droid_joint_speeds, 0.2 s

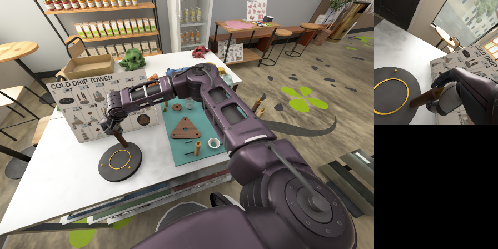R joints 91 16 -103 91 68 -47 40, 528 92 957, 0 -1 -100, 69 72 -1, 27, tips 11 20 104, 20 60 105, 5 59 105, -8 33 52, -18 33 47. Torso joints 682. Base. Head -28 52. Camera 118 -37 1397, 55 -29 -78, -46 -89 0

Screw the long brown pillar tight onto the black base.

[-0.09, 0.01, 0.15, -0.60, 1.84, 0.23, -3.04, 0.63, 0.004, -0.007, 0.000, 0.000, 0.000, 0.000, 0.000, 0.005, 0.000, 0.001, -0.001, 0.010, -0.001, 0.000, 0.005, -0.009, 0.000, 0.000, 0.00, 0.00, 0.00]
